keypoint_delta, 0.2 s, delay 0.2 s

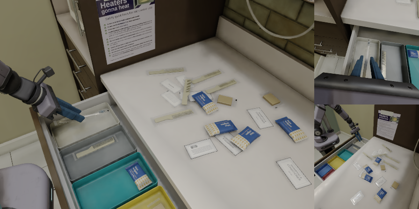R -283 660 593, 48 83 29, 52 0 -86, 27. Camera 1514, 0 71 70, 100 -1 0

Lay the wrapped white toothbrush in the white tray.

R501512500502499497497499504
